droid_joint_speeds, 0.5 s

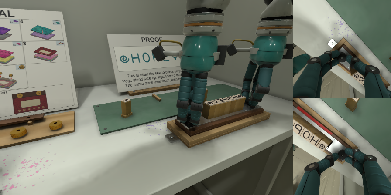R joints 50 107 -44 119 -84 68 -100, 380 -424 847, 0 1 -100, 67 -75 0, 14, tips 0 -17 145, 12 14 147, -12 14 146. L joints 120 -2 -85 63 -83 79 40, 383 -229 847, 0 0 -100, 66 -75 0, 16, tips 0 18 146, 12 -15 147, -12 -15 147. Torso joints 421. Base. Camera 185 -39 989, 84 -39 -38, -42 -91 0

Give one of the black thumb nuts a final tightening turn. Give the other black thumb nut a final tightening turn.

[0.00, -0.02, 0.01, 0.01, -0.03, 0.02, 0.30, 1.00, 0.000, 0.013, -0.008, 0.000, -0.013, -0.006, 0.000, -0.011, -0.006, -0.01, 0.00, 0.01, 0.00, -0.01, 0.01, -0.27, 1.00, 0.000, -0.014, -0.008, 0.000, 0.013, -0.006, 0.000, 0.012, -0.006, 0.000, 0.000, 0.000, 0.000]
